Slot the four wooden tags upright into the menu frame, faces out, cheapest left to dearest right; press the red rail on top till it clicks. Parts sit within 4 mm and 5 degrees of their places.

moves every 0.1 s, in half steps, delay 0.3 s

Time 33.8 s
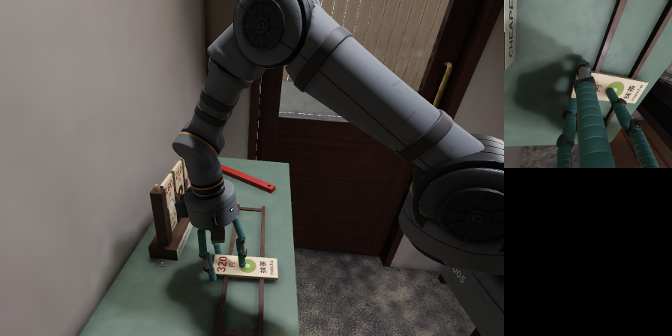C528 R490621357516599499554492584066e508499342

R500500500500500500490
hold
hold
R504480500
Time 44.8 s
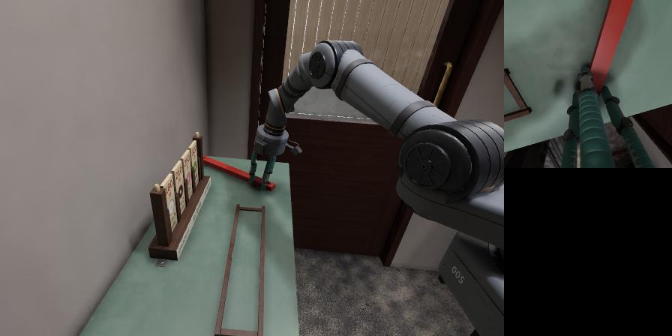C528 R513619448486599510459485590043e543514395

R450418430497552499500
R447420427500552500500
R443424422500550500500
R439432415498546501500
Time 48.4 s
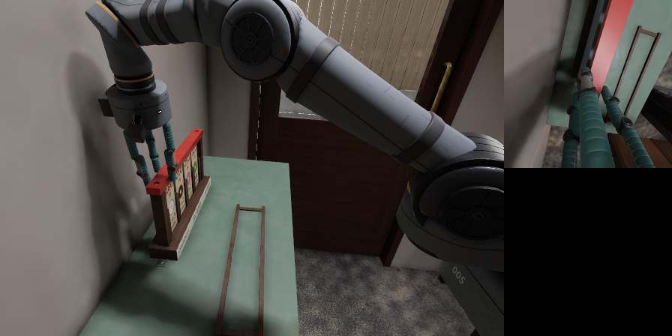C528 R452575376502598517558484580043e504503340

R501480513
R505474527
R506476541498500501460
R509486553497500507460
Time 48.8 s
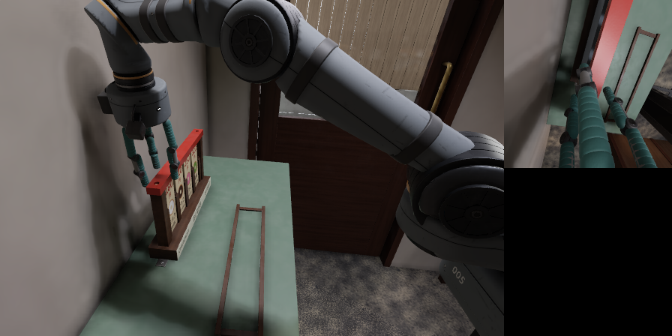C528 R452574377503598517557484580056e504503340

R511496561493500511460
R514498562492500514460
R513500560492500514460
R510504552494500513463
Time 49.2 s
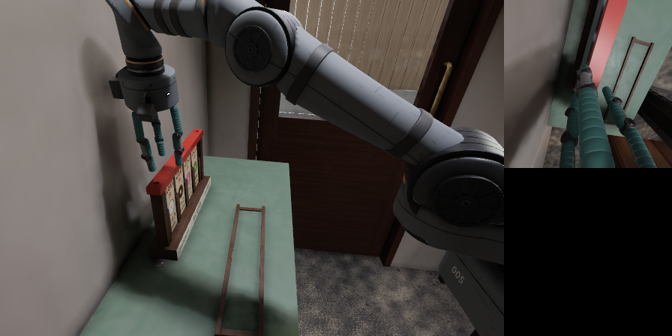C528 R453570386499599516558487581049e505505347

R508508544495498510500
R505512527497500507500
R501514518499500505500
R499516505
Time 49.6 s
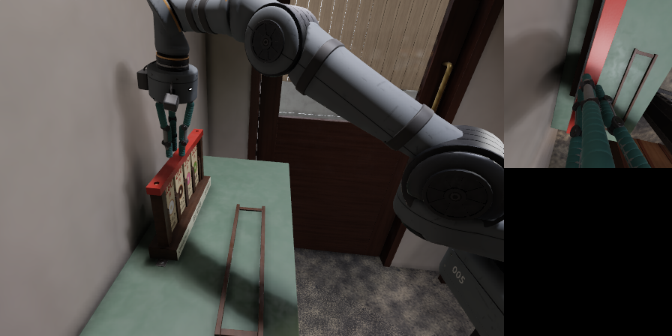C528 R456570397491599511559497581019e511504357

R501518502
R500520500
R500526500
R500532500
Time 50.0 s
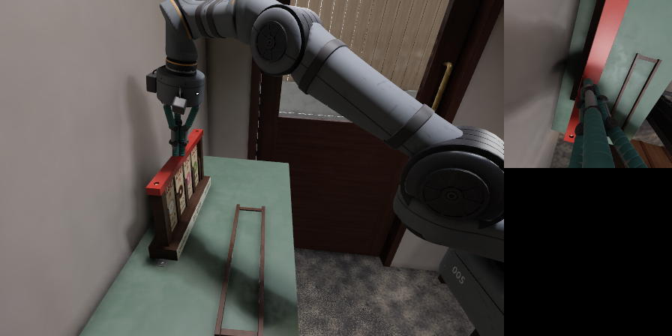C528 R457573402487599509558501581002e513504360

R500538500
hold
hold
R500520500
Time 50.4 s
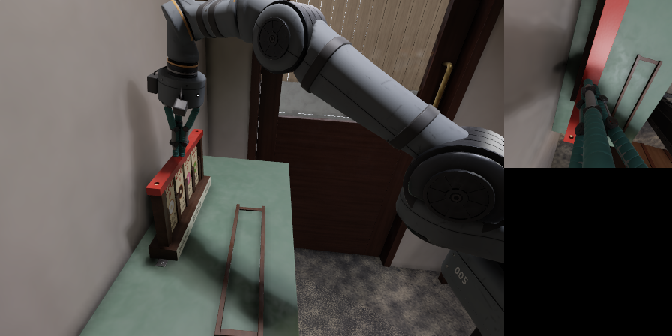C528 R457573402486598510558500581002e513503359

R502502499498500497540
R517484497498500497540
R539466495499500498540
R573458493500500500540e548428464
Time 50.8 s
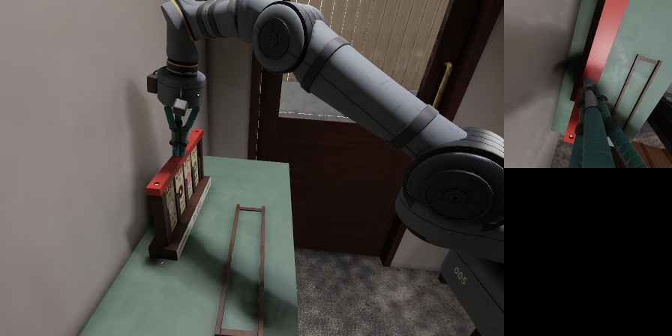C528 R457573402486599510558500581002e513503359

R601466490500500500540
R609472488500500500540
R603478489499500498540
R580484494499500498540
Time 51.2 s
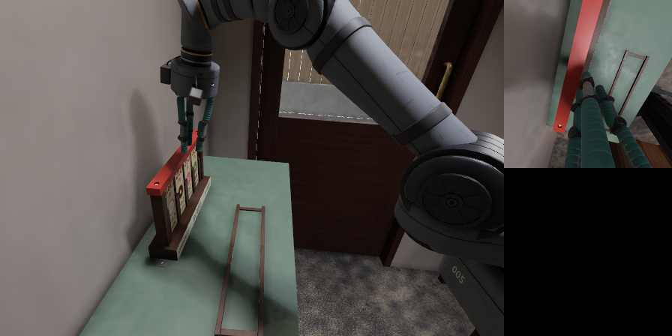C528 R468567401487599509558500581031e519494355

R551490495501500497537
R524494497
hold
hold
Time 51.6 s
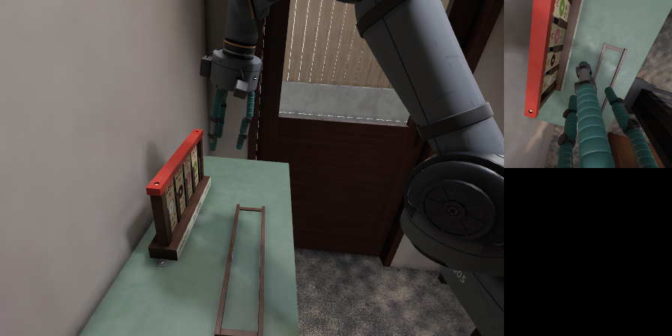C528 R487562399485599509558501581067e533480347

hold
hold
hold
hold
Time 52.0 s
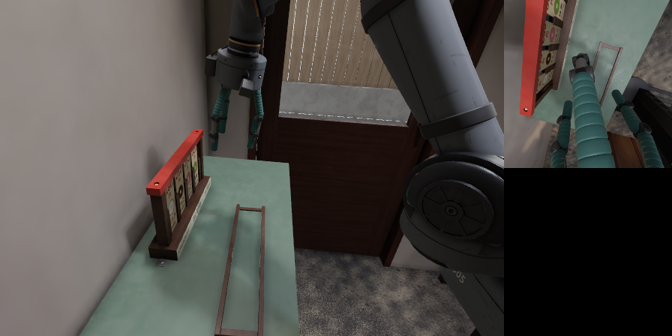C528 R489562399487599509558500581090e535479345

hold
hold
hold
hold
